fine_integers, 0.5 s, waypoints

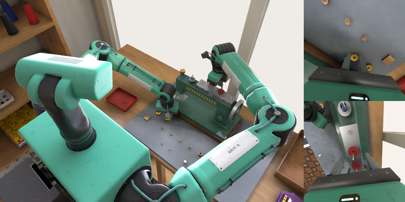R 683 -54 256, 0 0 -100, 100 1 0, 68. L 534 119 27, 0 0 -100, -52 85 0, 23. Base. Camera -33 -382 1068, 44 47 -76, 68 -73 -6
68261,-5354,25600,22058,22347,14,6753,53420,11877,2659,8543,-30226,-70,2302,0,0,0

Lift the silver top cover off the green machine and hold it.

68269,-5285,23878,22038,22351,46,6753,53354,11894,2454,8570,-30216,-57,0,7,-8,-5
